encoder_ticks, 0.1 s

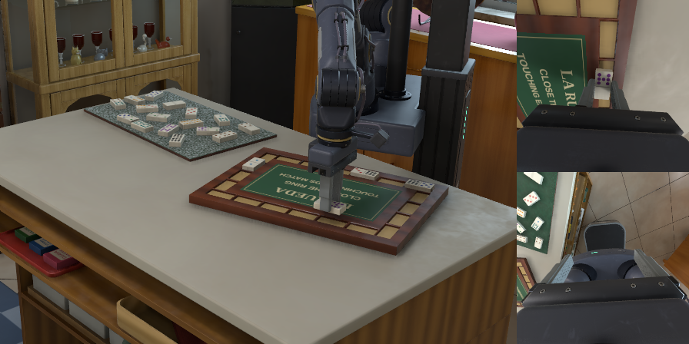R joints -52 16 -2 91 -12 89 52, 308 3 316, 0 0 -100, 0 -100 0, 110. L joints 102 37 -6 55 10 69 61, -72 759 57, 1 0 -100, 18 98 0, 27. Torso joints 482. Base. Camera -447 2178 713, 32 -87 -38, -93 -35 3
1454,2227,2026,3078,1911,3065,2640,110,3206,2473,1975,2676,2167,2830,2742,27,482,0,0,2048

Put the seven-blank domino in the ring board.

1454,2227,2026,3078,1911,3065,2640,110,3208,2494,1967,2648,2169,2837,2767,15,482,0,0,2048
